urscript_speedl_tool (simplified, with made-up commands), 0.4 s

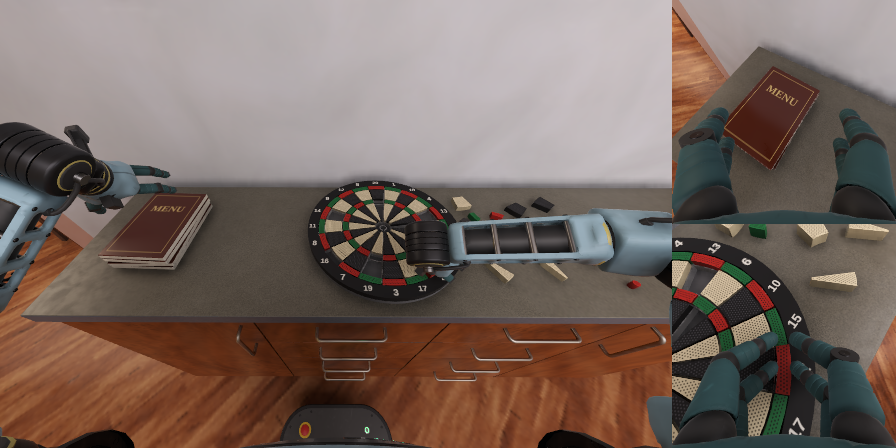R 259 464 305, 50 78 37, 59 0 -81, 11, tips 19 -14 131, 19 13 131, -19 14 131, -19 -14 131. L -434 304 377, -35 71 61, 87 0 50, 112, tips 19 66 131, 19 -66 131, -19 -66 131, -19 66 131. Base. Head 0 47. Camera 522, 0 73 68, 100 0 0

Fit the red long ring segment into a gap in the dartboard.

right: speedl(in_tool([-0.003, -0.001, 0.002, 0.00, 0.00, 0.00]), a=5)
right: rq_move(231)
right: set_thumb([0.000, 0.000, 0.000])
right: set_index([0.000, 0.000, 0.000])
right: set_middle([0.000, 0.000, -0.002])
right: set_ring([0.000, 0.000, 0.000])
left: speedl(in_tool([0.000, 0.000, 0.000, 0.00, 0.00, 0.00]), a=5)
left: rq_move(0)
left: set_thumb([0.000, 0.000, 0.000])
left: set_index([0.000, 0.000, 0.000])
left: set_middle([0.000, 0.000, 0.000])
left: set_ring([0.000, 0.000, 0.000])
set_base([0.000, 0.000, 0.000])
set_head([0.00, 0.00])
